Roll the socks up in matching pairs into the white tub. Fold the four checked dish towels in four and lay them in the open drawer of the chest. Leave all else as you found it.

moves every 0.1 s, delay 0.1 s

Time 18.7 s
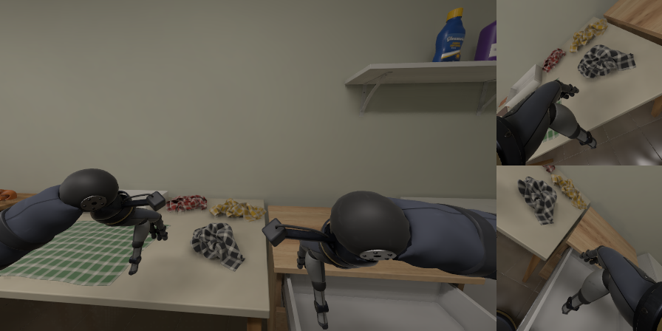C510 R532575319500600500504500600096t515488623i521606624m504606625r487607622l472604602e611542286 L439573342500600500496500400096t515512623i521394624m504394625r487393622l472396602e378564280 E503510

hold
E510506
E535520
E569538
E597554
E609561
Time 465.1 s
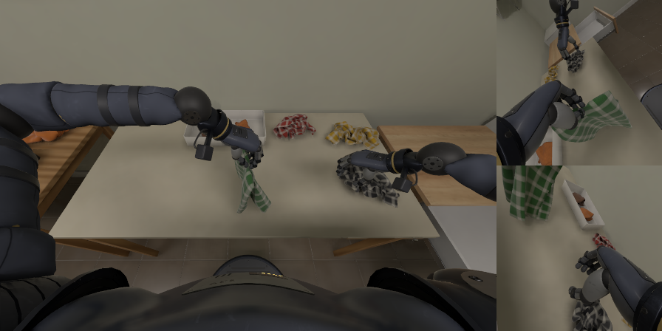C555 R586621320501600500435501576041t514519624i521574625m504575625r488575622l472577609e641549238 L500600319500600500401500485000t516454621i522439625m504440625r487444622l472443610e398542302 E500555

R499495497 L488497504500492500500
R499495497500501500500 L487497503500492500500
R498495496 L486498504500491501500
R498495496500501500500 L486498504500490501500
R498495496500501500500 L486497504500490500500
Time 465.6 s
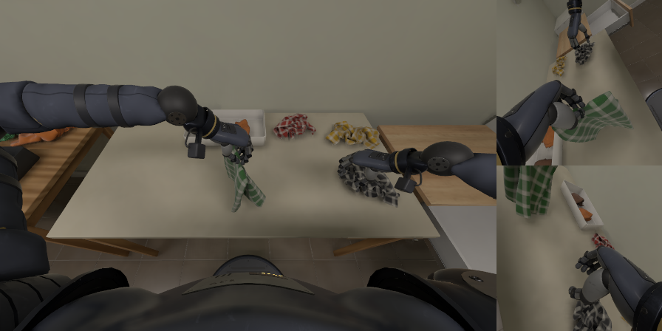C555 R586618319501600499437501577041t514519624i521574625m504575625r488575622l472577609e641546236 L493598321500600500405500470000t516454621i522439625m504440625r487443622l472443610e393540297 E500555

R498494496500502500500 L485497504500489500500
R498494496 L485497505500489500500
R498494496500501500500 L485497505501488500500
R498494496500501501500 L485497504501488500500r501502500
R498494496500501500500 L485497503500488500500
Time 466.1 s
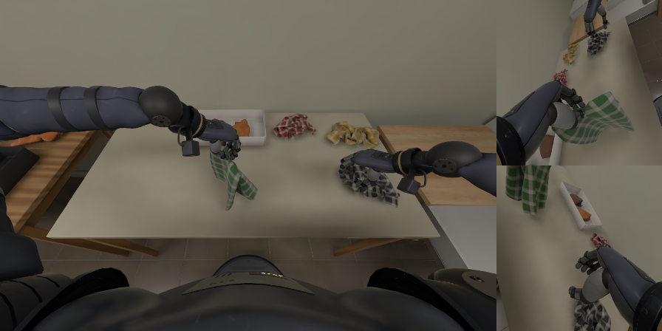C555 R585615316501600500439501579041t514519624i521574625m504575625r488575622l472577609e641543234 L485597324500600500413500451000t516454621i522439625m504440625r487443622l472443610e387539291 E500555

R498495495500502500500 L485497504500487500500e492496490
R497494496 L485498504500486501500r500501499
R497494496500501500500 L486499503500486501500
R498495496500502500500 L487498502500487500500
R498495496 L487498502500487500500
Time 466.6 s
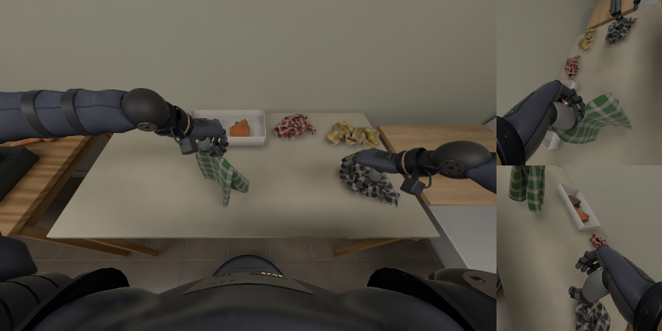C555 R583612314500600500441500580041t514519624i521574625m504575625r488575622l472577609e640540232 L477596326500600500428500431000t516454621i522439625m504440625r488444622l472443610e382539286 E500555

R497495496500501500500 L487499502500486500500
R497495496500501500500 L488499502500486500500
R497495497500502500500 L489499502500487500500
R497495497 L490499502500487501500
R497495497500501500500 L490499501500487501500
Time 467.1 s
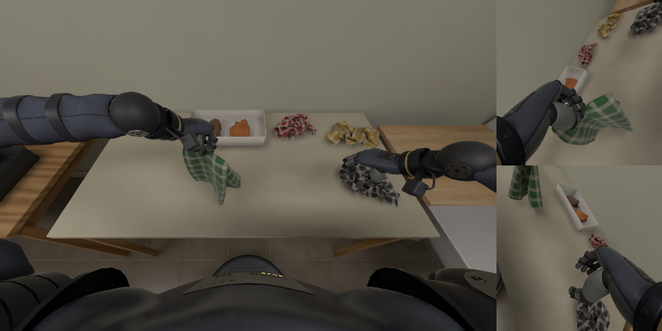C555 R582610312500600500443500582041t514519624i521574625m504575625r488575622l472577609e640538230 L470595327500600500447500415000t515454621i522439625m504440625r487444622l472443610e380539283 E500555

R498495497500501500500 L490499501500488500500
R498495497500502500500 L491499501500489500500e499497498
R497496497 L491499501500489500500e500496499
R497497497500501500500 L492499501500489500500
R498497498500501500500 L493499501500490501500
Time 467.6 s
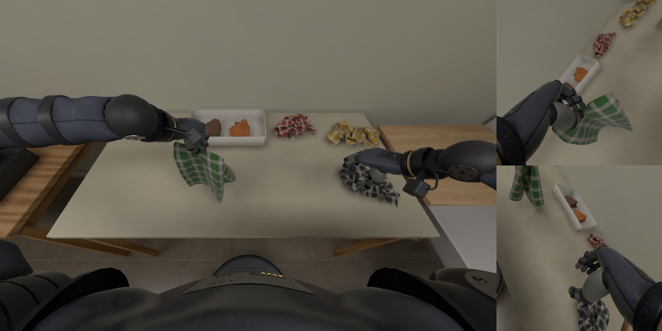C555 R581607311500600500446500584041t514519624i521574625m504575625r488575622l472577609e639536229 L465595327500600500470500405000t515454621i522440625m504440625r487444622l472443610e379539282 E500555

R498497498500501500500 L494499501500490501500
R498497498500501500500 L495499501500491500500m501511495
R498498498500501500500 L495500500500492500500
R498498498 L495500500500492500500
R498498499500501500500 L496499500500492500500
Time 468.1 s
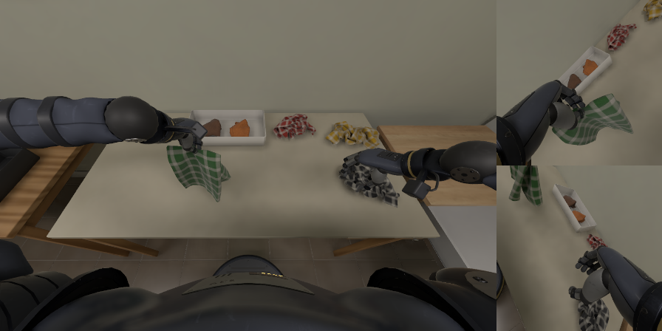C555 R580606310500600500447500585041t514519624i521574625m504575625r488575622l472577609e639535228 L462595328500600500485500401000t515454621i522440625m504440625r487444622l472443610e379538282 E500555

R498498499 L497499500500493500500
R498498499 L497500500500493500500
R498498498500501500500 L497500500500493500500
R498498498 L497500500500494500500
hold
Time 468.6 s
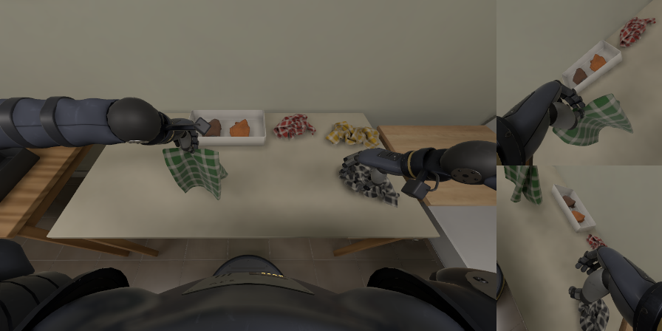C555 R579605309500600500448500586041t514519624i521574625m504575625r488575622l472577609e639535228 L460595328500600500499500400000t515454621i522440625m505440625r487444622l472443610e380538284 E500555

hold
hold
B500500498
B500500494
B500500487
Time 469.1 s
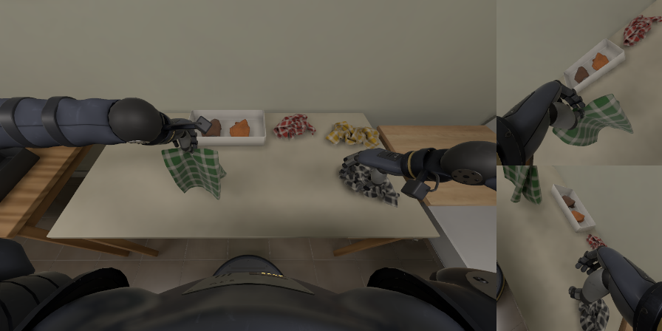C555 R578605309500600500449500586041t514519624i521574625m504575625r488575622l472577609e639535228 L459595328500600500502500400000t515454621i522440625m505440625r487444622l472443610e381538284 E500555

B500500480
R501500500 B500500474
B500500468
L501500500 B500500462
B500500457
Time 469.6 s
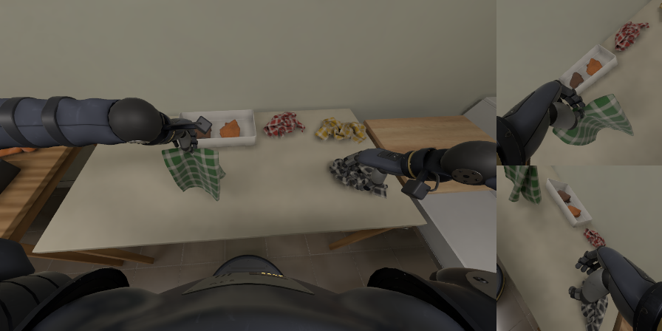C555 R578605309500600500449500586041t514519624i521574625m504575625r488575622l472577609e639535228 L459595328500600500502500400000t515454621i522440625m505440625r487444622l472443610e381538284 E500555

R501500499 B500500452
B500500446
L501499500 B500500441
B500500437
B500500433
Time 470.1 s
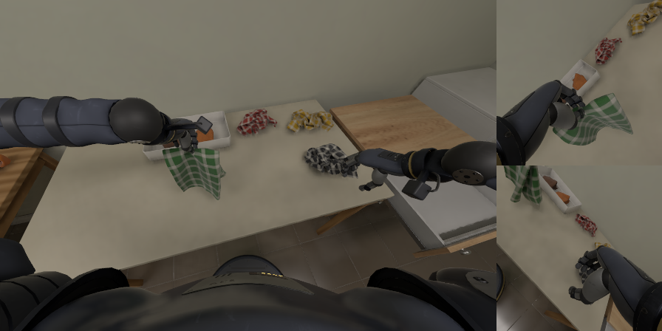C555 R579605309500600500449500586041t514519624i521574625m504575625r488575622l472577609e639534224 L460595328500600500502500400000t515454621i522440625m505440625r487444622l472443610e383538287 E500555

B500500429
B500500425
B500500422
B500500420
B500500418
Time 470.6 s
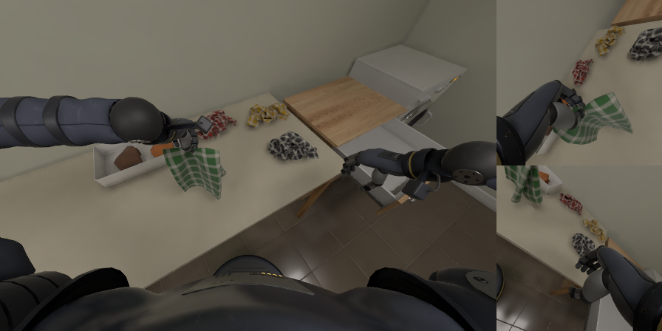C555 R579605309500600500449500586041t514519624i521574625m504575625r488575622l472577609e639534223 L460595328500600500502500400000t516454621i522440625m505440625r487444622l472443610e383538288 E500555

B500500417
B500500416
R500499499 B500500415
B500500414
B500500414
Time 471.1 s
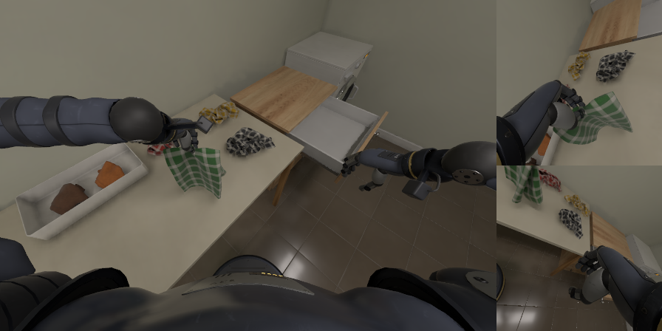C555 R579605308500600500449500586041t514519624i521574625m504575625r488575622l472577609e639534227 L460595328500600500502500400000t516454621i522439625m504440625r487444622l472443610e381538284 E500555

B500500415
B500500417
B500500419
R500500500 B500500421
B500500424
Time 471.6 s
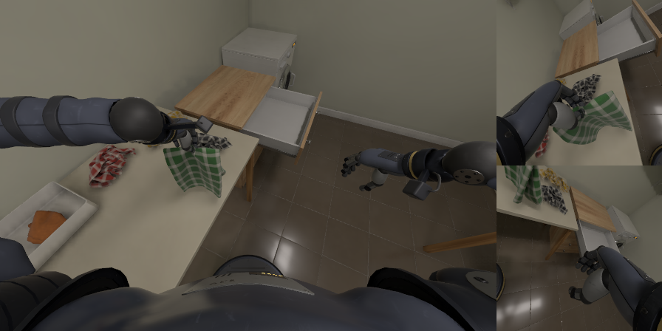C555 R579604308500600500449500586041t514519624i521574625m504575625r488575622l472577609e639534227 L460595328500600500502500400000t516454621i522439625m504440625r487444622l472443610e381538284 E500555

B500500427
B500500431
Li498522491 B500500434
B500500439
B500500444
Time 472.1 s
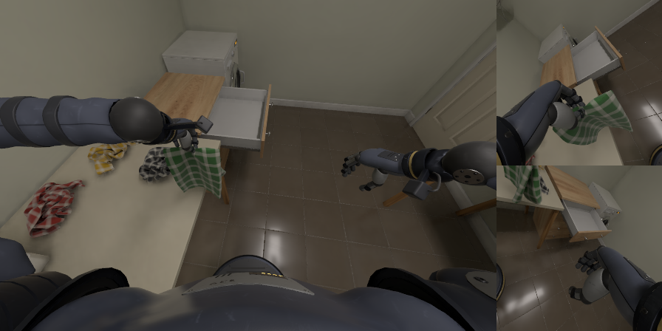C555 R579605309500600500449500586041t514519624i521574625m504575625r488575622l472577609e639534227 L460595328500600500502500400000t517454621i522439625m504440625r487444622l472443610e381538284 E500555

Lt503471483 B500500449
R499500500 B500500454
Lr500502500 B500500460
L499500499m500511495 B500500466
Ll500501500 B500500471
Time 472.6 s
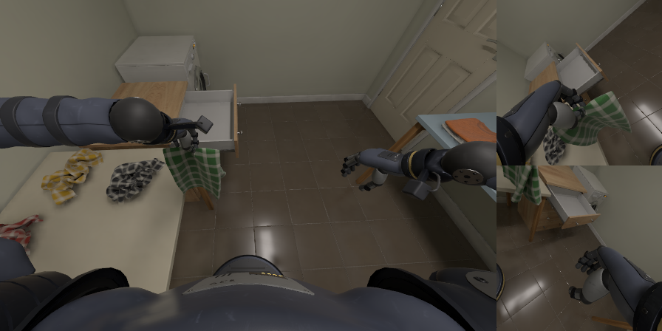C555 R579605309500600500449500586041t514519624i521574625m504575625r488575622l472577609e639534228 L460595328500600500502500400000t517454621i523439626m504440625r487444622l472443610e381538284 E500555

B500500477
B500500484
R499500501 L499500500 B500500491
B501500497
B506500500
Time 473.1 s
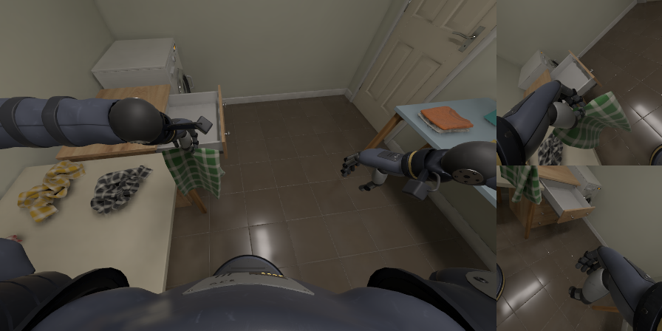C555 R578605309500600500449500586041t514519624i521574625m504575625r488575622l472577609e639535228 L459595328500600500502500400000t517454621i523439626m504440625r487445622l472444610e381538284 E500555

B515500502
B525500504
B535500505
B543500506
B551500506
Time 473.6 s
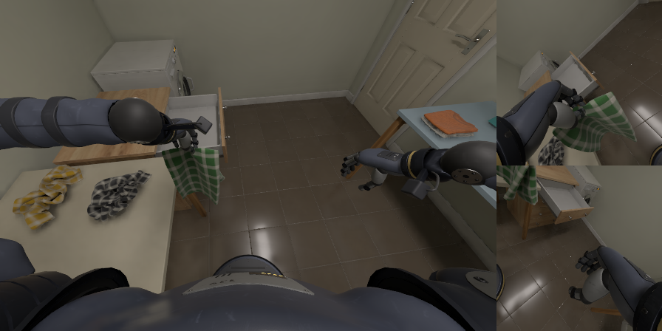C555 R578604309500600500449500586041t514519624i521574625m504575625r488575622l472577609e639535229 L459594328500600501502501400000t517454621i523439626m504440625r487445622l472444610e381538285 E500555

B557500507
B562501508
B566501509
B568501508
B569500507
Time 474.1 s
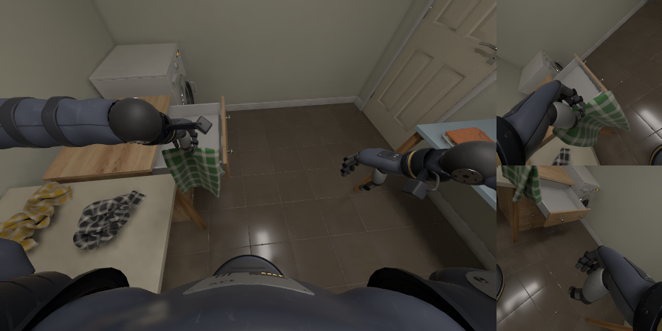C555 R578605309500600500449500586041t514519624i521574625m504575625r488575622l472577609e639535228 L459595328500600500502500400000t517454621i523439626m504440625r487445622l472444610e381538284 E500555

B567500507
B565500508
B561501509
B555501507
B548500505
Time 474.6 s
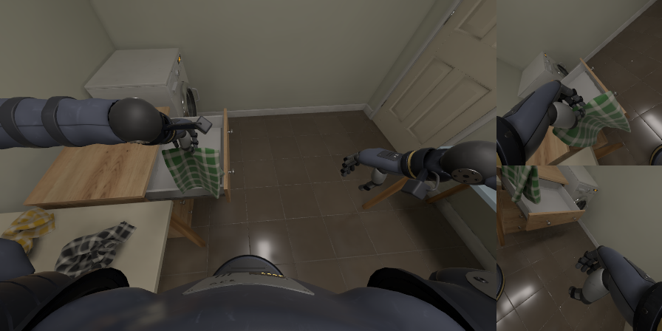C555 R578605309500600500449500586041t514519624i521574625m504575625r488575622l472577609e639535228 L459595328500600500502500400000t517454621i523439626m504440625r487445622l472444610e380538284 E500555

B540500503
B531500504
B521500503
B511500501
hold
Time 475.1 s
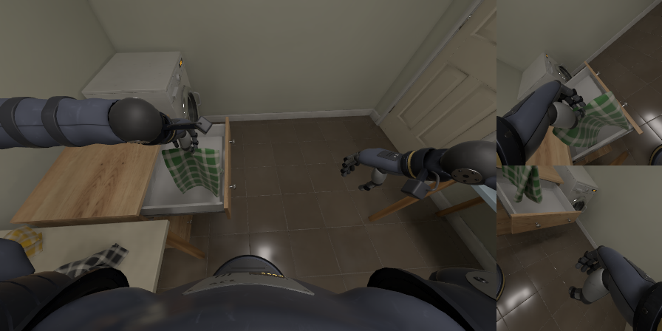C555 R578605309500600500449500586041t514519624i521574625m504575625r488575622l472577609e639535227 L459595328500600500502500400000t517454621i523439626m504440625r487445622l472444610e381538283 E500555

hold
hold
hold
hold
E501500
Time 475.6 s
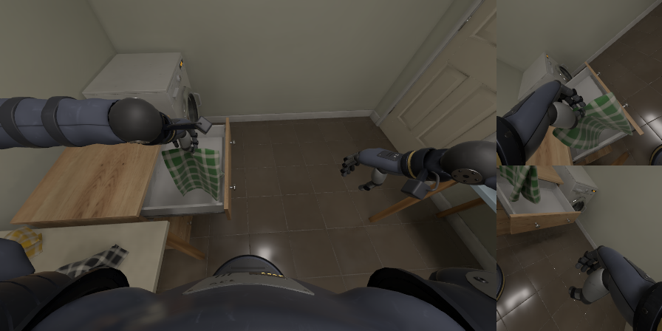C555 R578605309500600500449500586041t514519624i521574625m504575625r488575622l472577609e639535228 L459595328500600500502500400000t517454621i523439626m504440625r487445622l472444610e381538284 E500555

E514500
E538500
E562500
E569500
E554500
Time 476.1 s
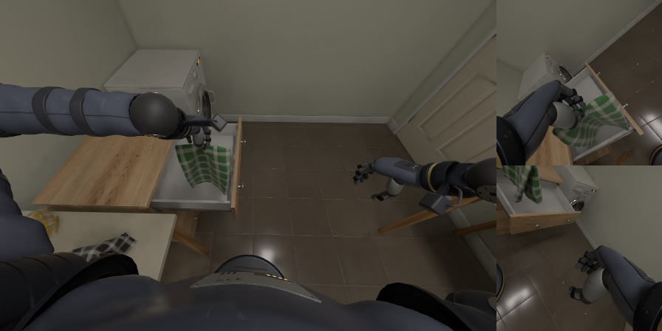C555 R588605299500600500460500592041t514519624i521574625m504575625r488575622l472577609e638535211 L472595332500600500489500401000t517454621i523439626m504440625r487445622l472444610e388538299 E507555

hold
hold
hold
hold
hold
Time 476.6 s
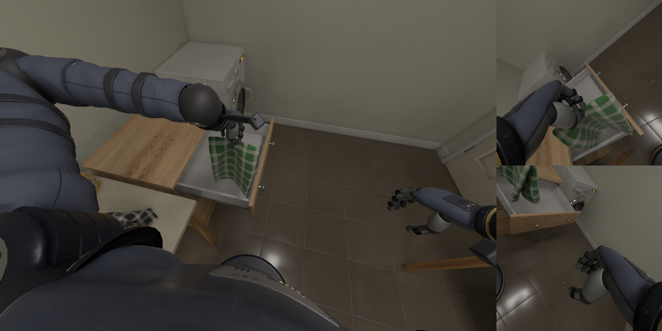C555 R599605281500600500478500597041t514519624i521574625m504575625r488575622l472577609e632535186 L492595336500600500471500404000t517454621i523439626m504440625r487445622l472444610e403538319 E518555

hold
hold
hold
hold
hold
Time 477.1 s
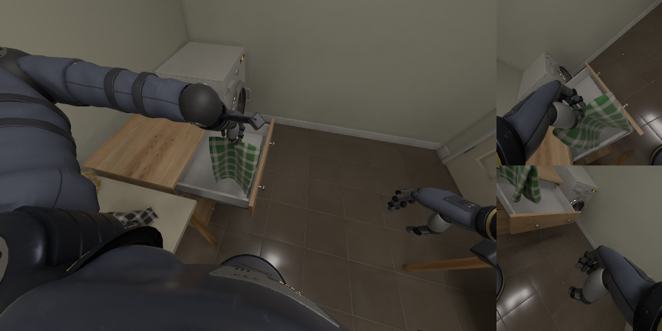C555 R599605281500600500478500597041t514519624i521574625m504575625r488575622l472577609e632535186 L492595336500600500471500404000t517454621i523439626m504440625r487445622l472444610e403538319 E518555

hold
hold
hold
hold
hold
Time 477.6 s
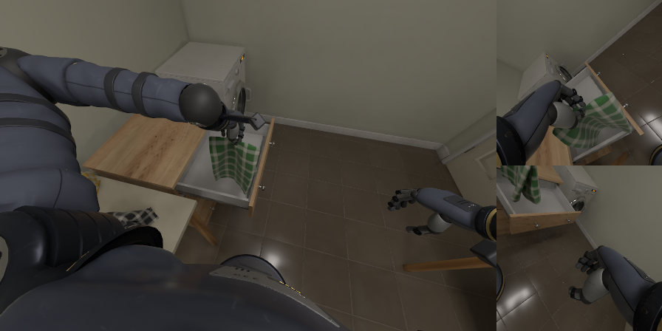C555 R599605281500600500478500597041t514519624i521574625m504575625r488575622l472577609e632535186 L492595336500600500471500404000t517454621i523439626m504440625r487445622l472444610e403538319 E518555

hold
hold
hold
hold
hold
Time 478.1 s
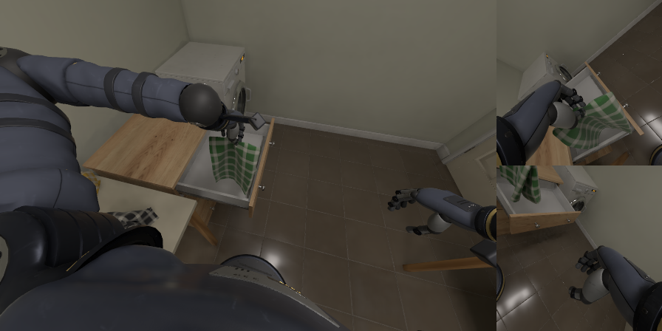C555 R599605281500600500478500597041t514519624i521574625m504575625r488575622l472577609e632535186 L492595336500600500471500404000t517454621i523439626m504440625r487445622l472444610e403538319 E518555

hold
hold
hold
hold
hold
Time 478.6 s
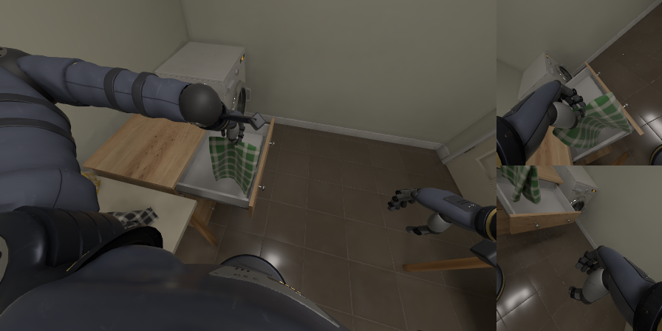C555 R599605281500600500478500597041t514519624i521574625m504575625r488575622l472577609e632535186 L492595336500600500471500404000t517454621i523439626m504440625r487445622l472444610e403538319 E518555

hold
hold
hold
hold
hold
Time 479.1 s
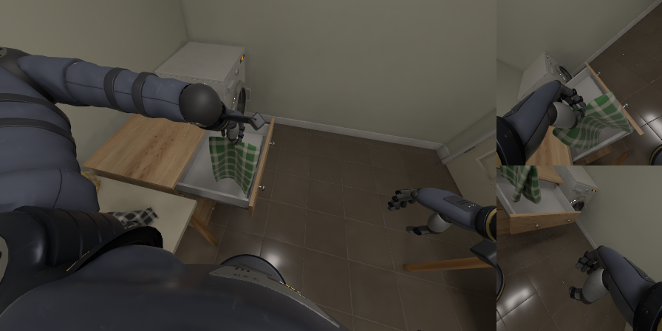C555 R599605281500600500478500597041t514519624i521574625m504575625r488575622l472577609e632535186 L492595336500600500471500404000t517454621i523439626m504440625r487445622l472444610e403538319 E518555

hold
hold
hold
L493500505
L486500510500499500500
L482500513
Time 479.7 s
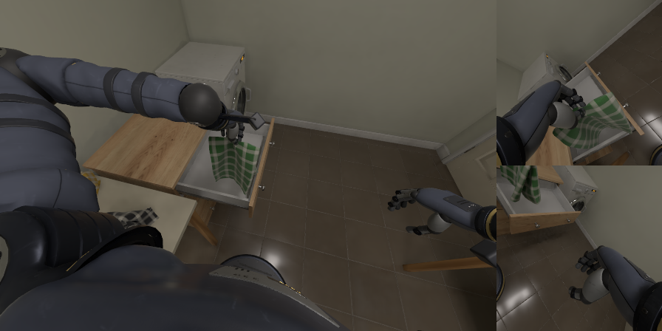C555 R599605281500600500478500597041t514519624i521574625m504575625r488575622l472577609e631535186 L490595338500600500471500404000t517454621i523439626m504440625r487445622l472444610e400539317 E518555

L479500514500499500500
L477501516500499500500
L476502516500498500500
L476502516
L478503515500499500500
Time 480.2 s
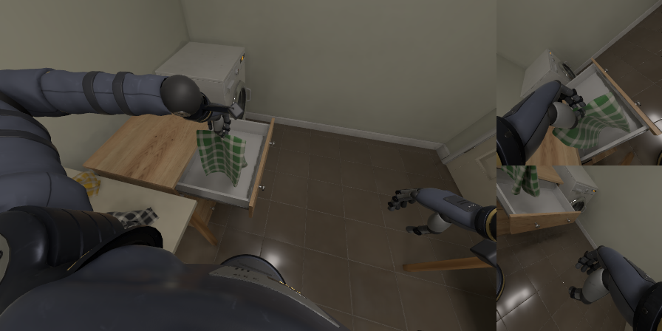C555 R599605281500600500478500597041t514519624i521574625m504575625r488575622l472577609e632535186 L479595345500600500473500404000t517454621i523439626m504440625r487445622l472444610e392542310 E518555

L481507513
L483512510
L486514508
L489513506
L494508504
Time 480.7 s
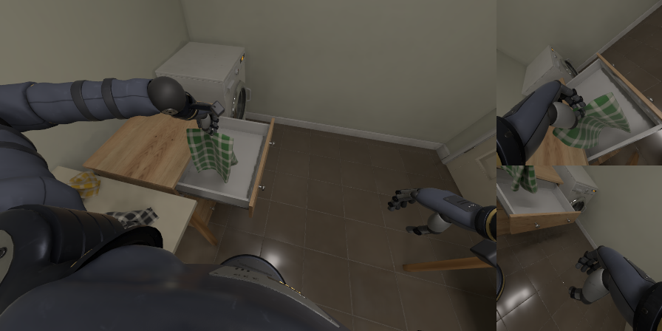C555 R599605281500600500478500597041t514519624i521574625m504575625r488575622l472577609e632535186 L469600351500600500474500403000t517454621i523439626m504440625r487445622l472444610e385546303 E518555

hold
hold
hold
hold
hold
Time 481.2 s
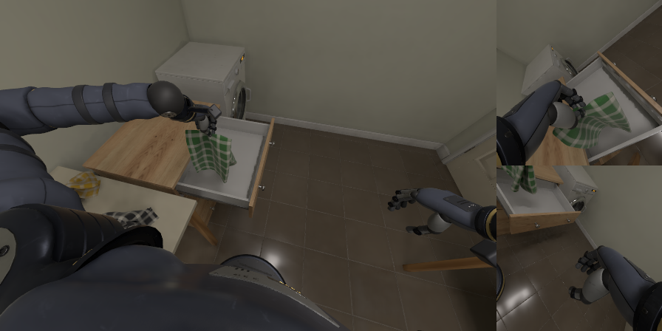C555 R599605281500600500478500597041t514519624i521574625m504575625r488575622l472577609e632535186 L468602352500600500474500403000t517454621i523439626m504440625r487445622l472444610e384547302 E518555

R500503500e500503500 L500503499e501499501
R500510500e500510500 L500509499e501506501
R500517500e500517500 L500517500e501516501
R500524500e501521501 L500524500e501521501
R500524500e501520501 L500524500e501520501
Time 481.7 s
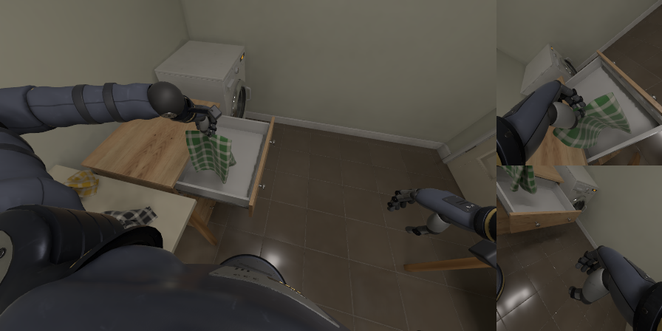C555 R599605281500600500478500597041t514519624i521574625m504575625r488575622l472577609e632535186 L468603352500600500474500403000t517454621i523439626m504440625r487445622l472444610e385546302 E518555

R500521500e500518501 L500520500e501519501
R500518500e500519500 L500518500e500520500
R500518499e500520499 L500518500e500519500
R500517500e500518500 L500518500e500517500
R500518500e500518500 L500518500e500518500
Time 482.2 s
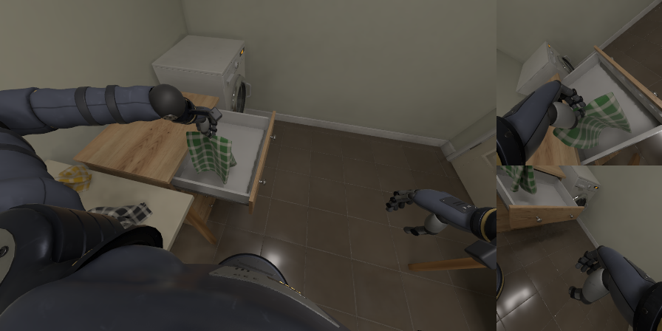C555 R599607281500600500478500597041t514519624i521574625m504575625r488575622l472577609e632536186 L468604352500600500474500403000t517454621i523439626m504440625r487445622l472444610e385547302 E518555

R500518500e500518500 L500517500e500519500
R500517500e500517500 L500516500e500518500
R500512500e499516499 L500512499e500516500
Re498510498 L500506500e499510501
hold
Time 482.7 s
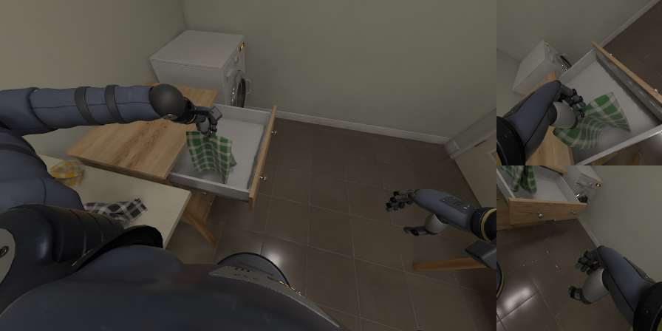C555 R599606281500600500478500597041t514519624i521574625m504575625r488575622l472577609e632535186 L468603352500600500474500403000t517454621i523439626m504440625r487445622l472444610e385546302 E518555

hold
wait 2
R500501500
hold
hold
L500502500
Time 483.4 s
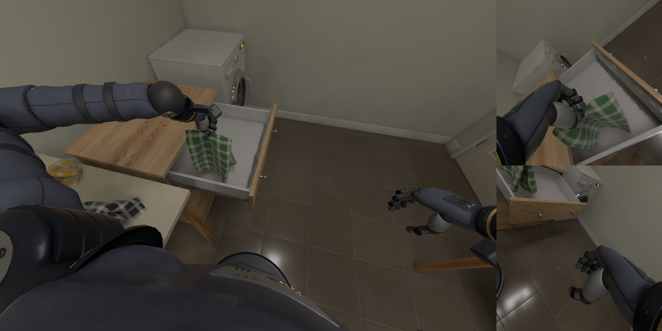C555 R599605281500600500478500597041t514519624i521574625m504575625r488575622l472577609e632535186 L468602352500600500474500403000t517454621i523439626m504440625r487445622l472444610e385546302 E518555

L500506502
L500509504499500501500
L501510504
L501510505499499501500
L501510506
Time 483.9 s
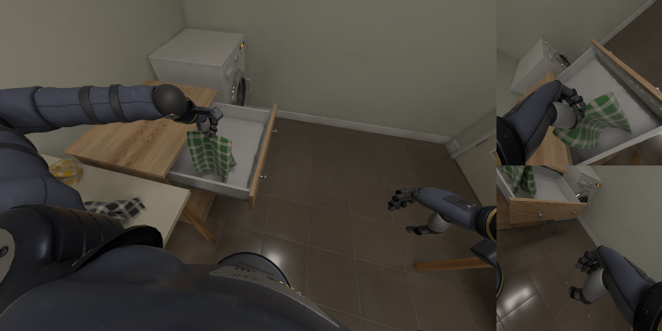C555 R599605281500600500478500597041t514519624i521574625m504575625r488575622l472577609e632535186 L468605354499600499474499403000t517454621i523439626m504440625r487445622l472444610e386546303 E518555

L502510508498500500500
L502510509498500500500
L503509510
L503508511499500501500
L503508512498500501500
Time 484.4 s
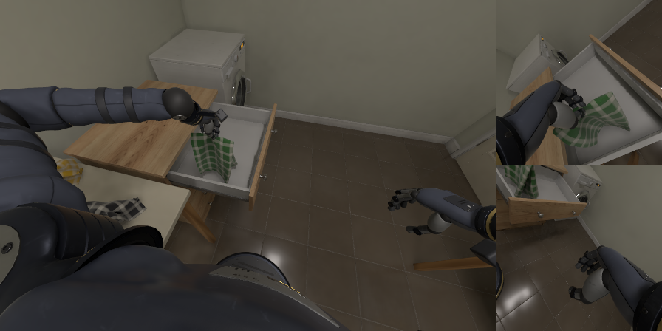C555 R599605281500600500478500597041t514519624i521574625m504575625r488575622l472577609e632535186 L469611358499600496475496403000t517454621i523439626m504440625r487445622l472444610e389547307 E518555

L503508513
L503506513499500500500
L503504513499500500500
L503503512499500500500
L503503511e508497507
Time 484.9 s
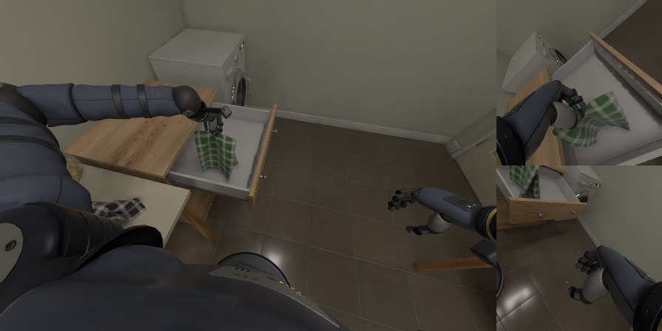C555 R599605281500600500478500597041t514519624i521574625m504575625r488575622l472577609e632535186 L471615365498600493475493403000t517454621i523439626m504440625r487445622l472444610e393548311 E518555

L502502510
L502501509499500500500
L502501505
hold
L500500500
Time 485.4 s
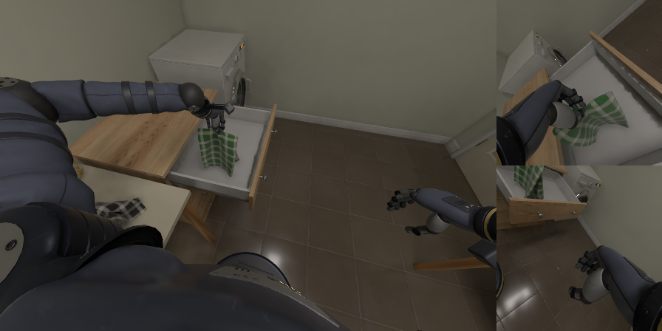C555 R599605281500600500478500597041t514519624i521574625m504575625r488575622l472577609e632535186 L472616370498600491475491404000t517454621i523439626m504440625r487445622l472444610e396548314 E518555

hold
hold
hold
hold
hold
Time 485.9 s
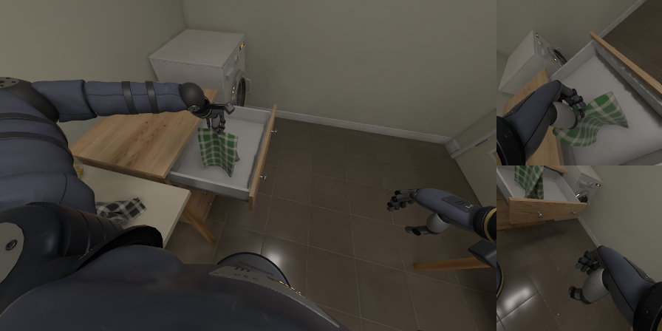C555 R599605281500600500478500597041t514519624i521574625m504575625r488575622l472577609e632535186 L472616370498600492475491404000t517454621i523439626m504440625r487445622l472444610e396548314 E518555

hold
hold
hold
hold
L500502503
L500504505
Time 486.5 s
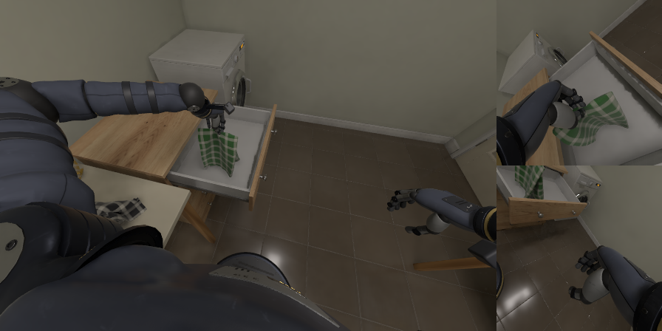C555 R599605281500600500478500597041t514519624i521574625m504575625r488575622l472577609e632535186 L472617370498600492475491404000t517454621i523439626m504440625r487445622l472444610e396548314 E518555

L501506507
L501508509499500501500
L501508509
L501508509
L501506507
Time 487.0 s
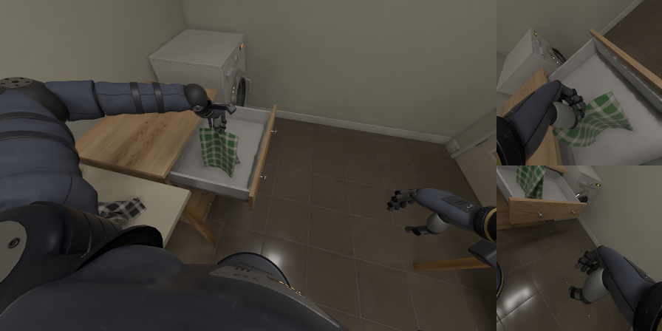C555 R599605281500600500478500597041t514519624i521574625m504575625r488575622l472577609e632535186 L472620374497600491475490404000t517454621i523439626m504440625r487445622l472444610e399549316 E518555

L500505505
L500502503
L500501501
hold
hold
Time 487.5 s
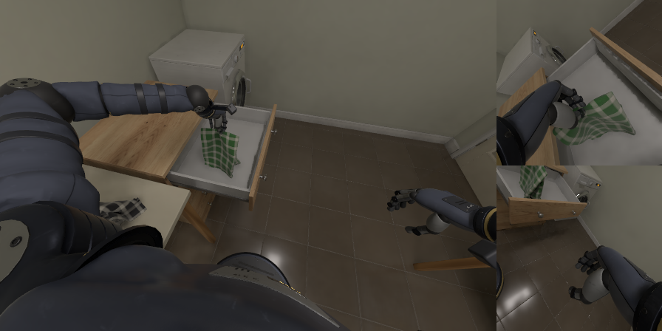C555 R599605281500600500478500597041t514519624i521574625m504575625r488575622l472577609e632535186 L472622376497600491475490404000t517454621i523439626m504440625r487445622l472444610e400550318 E518555

L500499500499501500500
B507500502
L500499500500500500500 B521500506
B536500510
R501502505 B547501513
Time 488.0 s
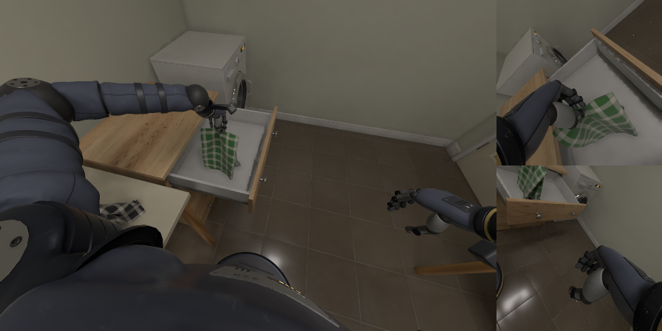C555 R599605282500600501478499597041t514519624i521574625m504575625r488575622l472577609e632535185 L473621377497600491475490404000t517454621i523439626m504440625r487445622l472444610e400550318 E518555

L501504505 B551501514
B548501512
B538500508
B523500505
hold
